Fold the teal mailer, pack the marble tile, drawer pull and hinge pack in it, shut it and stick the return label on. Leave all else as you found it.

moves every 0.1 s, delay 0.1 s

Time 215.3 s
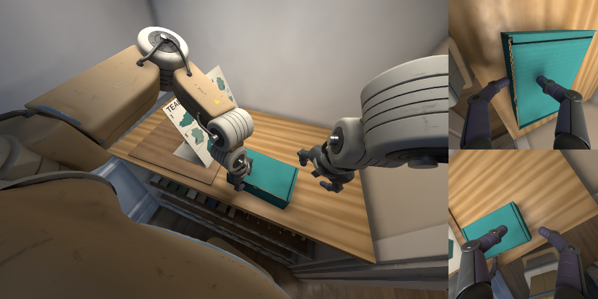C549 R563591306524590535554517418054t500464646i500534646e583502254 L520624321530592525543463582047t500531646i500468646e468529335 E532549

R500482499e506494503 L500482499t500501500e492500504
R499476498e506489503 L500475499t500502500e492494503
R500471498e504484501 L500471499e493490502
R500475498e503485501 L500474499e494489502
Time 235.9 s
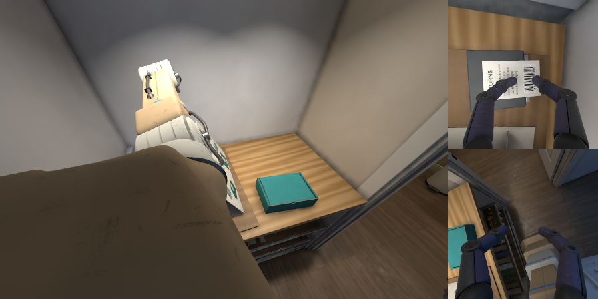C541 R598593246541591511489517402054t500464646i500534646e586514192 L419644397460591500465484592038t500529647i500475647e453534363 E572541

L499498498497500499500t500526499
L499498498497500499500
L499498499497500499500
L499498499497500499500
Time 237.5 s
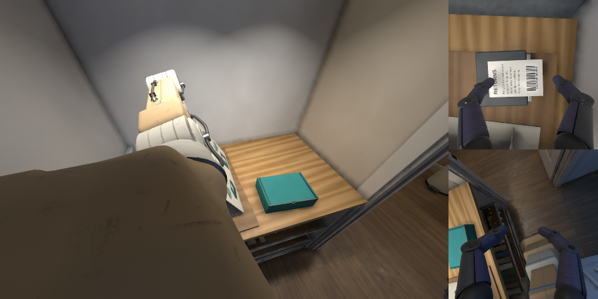C541 R598593246541591511489517402054t500464646i500534646e586514192 L419643397466593485465502593103t500560646i500441647e456540364 E572541

L499499498498500499500
L499499498498500499500
L498498498497500499500
L499498498497500499500
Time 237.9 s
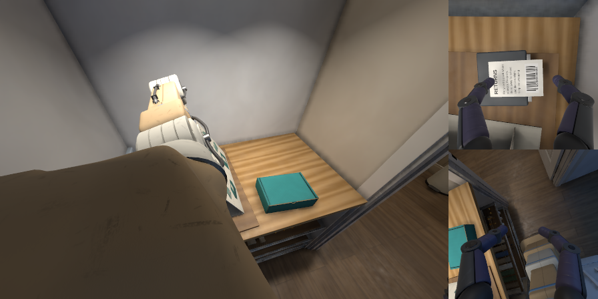C541 R598593246541591511489517402054t500464646i500534646e586514192 L419643397467593481465506593103t500560646i500441647e456544364 E572541

L499498498498501499500
L499499498498501499500
L497499497497500499500
L498499496497499499500e512535498
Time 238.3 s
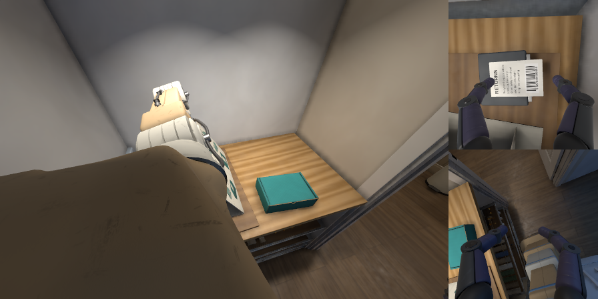C541 R598593246541591511489517402054t500464646i500534646e586514192 L419643397468592478465510593103t500560646i500441647e458548364 E572541

L500498497497500499500e512531497
L501498497498500499500
L500498498498500499500
L499498497497500499500
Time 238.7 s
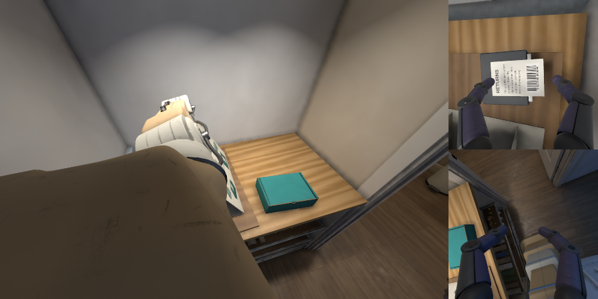C541 R598593246541591511489517402054t500464646i500534646e585514192 L419643397470592474465515593103t500560646i500441647e461559363 E572541

L499501497
L500505497
L499507497
L500508496
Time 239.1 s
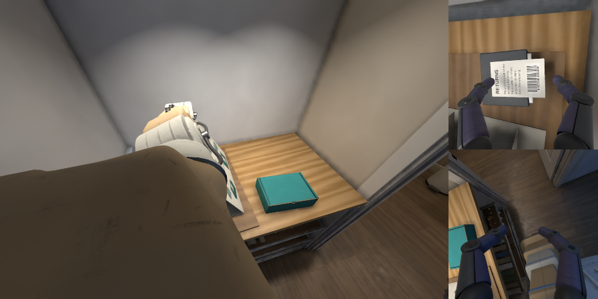C541 R598593246541591511489517402054t500464646i500534646e586514192 L419645397471591472465518592103t500560646i500441647e462563362 E572541

L500507494
L501506493
L501502492
L502498489
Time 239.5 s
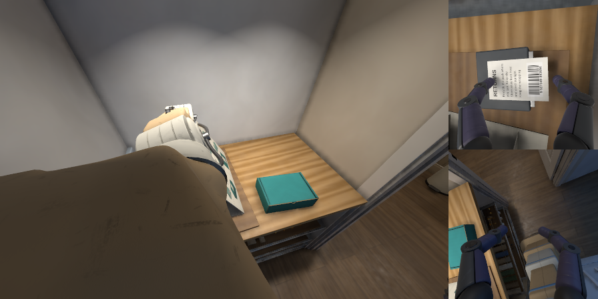C541 R598593246541591511489517402054t500464646i500534646e586514192 L420649396471591472465517592103t500560646i500441647e462564362 E572541

L502493489
L502490491
L500490491e496490502
L501491490e495491501
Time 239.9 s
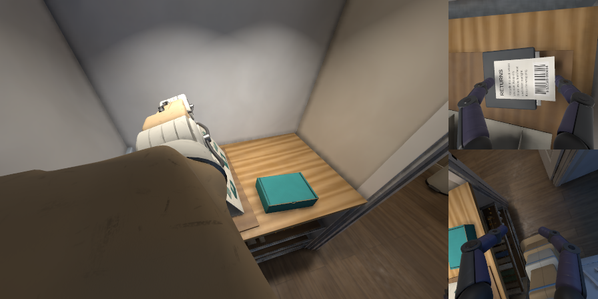C541 R598593246541591511489517402054t500464646i500534646e586514192 L421647394471591472465517592104t500561646i500441647e461558363 E572541

L502493490e494491501
L503494491e494493500
L504495492e495497498
L505494493501500500500e496503497
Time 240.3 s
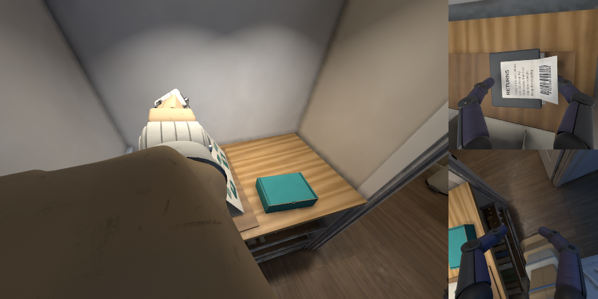C541 R598593246541591511489517402054t500464646i500534646e586514192 L421645391470591472465517592104t500561646i500441647e458555363 E572541

L503494490500500500500e496506497
L501495490e497504498
hold
hold
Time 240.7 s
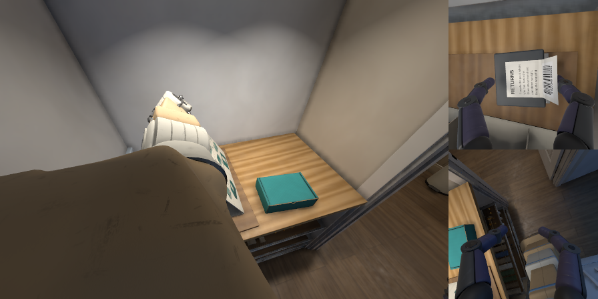C541 R598594246541591511489517402054t500464646i500534646e586514192 L422643389470591472465517592104t500561646i500441647e456556362 E572541

L501498496
hold
hold
Lt500489500i500509499
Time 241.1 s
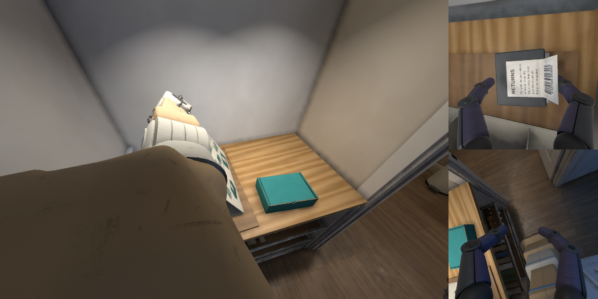C541 R598594246541591511489517402054t500464646i500534646e586514192 L422644389470591472465517592104t500561646i500441647e456557362 E572541

L500498497t500486500i500511499
L500498497501500500500i500511500
Li500513500e496498499
L499498497501500500500t500497500i500513500
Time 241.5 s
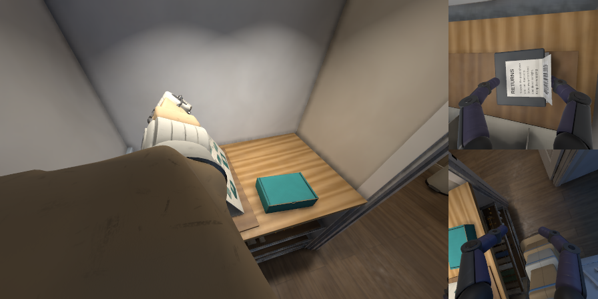C541 R598594246541591511489517402054t500464646i500534646e586514192 L422644389470591472465517592080t500548646i500451646e456557362 E572541

Lt500497500i500512500
L500498498501500500500t500494500i500505500
Lt500492500i500505500
L500498497502500500500t500489500i500504500e494499499
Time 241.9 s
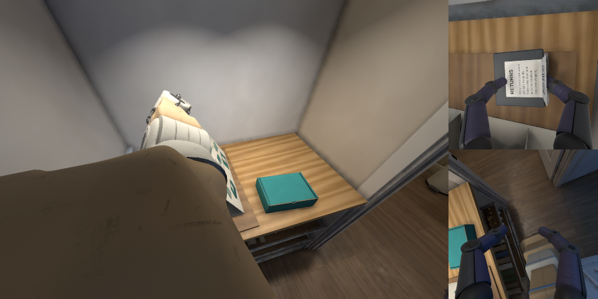C541 R598593246541590511489517402054t500464646i500534646e586514192 L422644390470591473465516592063t500543646i500463646e455556362 E572541

Lt500496500i500509499e493498498
L498497497t500497500i500502500
Lt500494499i500509499
L500497497501500500500t500497500i500498501
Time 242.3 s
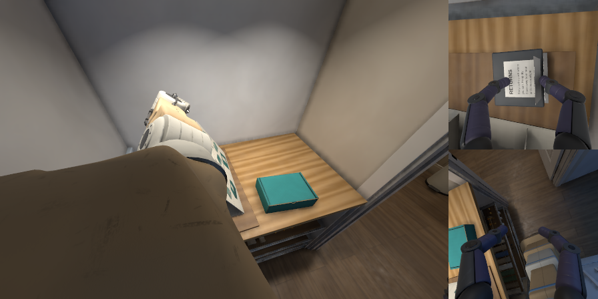C541 R598594246541591511489517402054t500464646i500534646e586514192 L422644390470592474465514593050t500536646i500469646e454556362 E572541

L500497497
L499498497501500500500e496496499
hold
L500498497501500501500
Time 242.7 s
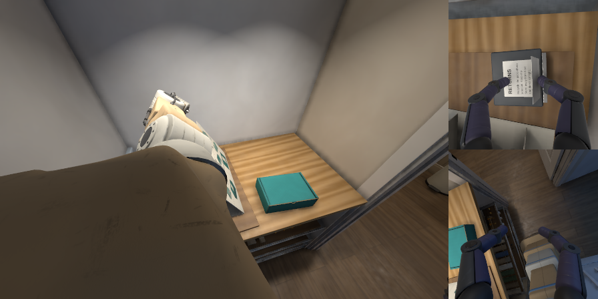C541 R598593246541591511489517402054t500464646i500534646e586514192 L422644390469592475465513593049t500533646i500468647e453555361 E572541

hold
L500497497501500500500
hold
hold
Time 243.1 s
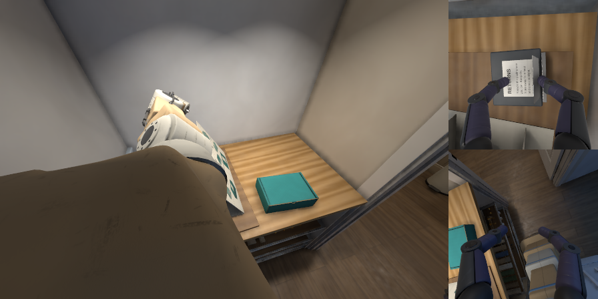C541 R598593246541591511489517402054t500464646i500534646e586514192 L422644391469592476465512593049t500533646i500468647e452554361 E572541

hold
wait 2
L499498498t500488500i500512500
L498498501i500513500
L498498502501500500500t500488500i500513500
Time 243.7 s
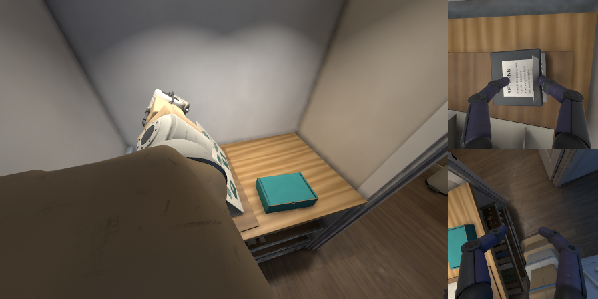C541 R598593246541591511489517402054t500464646i500534646e586514192 L422644391469592476465512593045t500531646i500469647e452554361 E572541

L498498503t500491500i500509499
L498498503501500500500t500494498i500509497
L498497502t500496500i500505500
L498498502501500500500t500496499i500506498
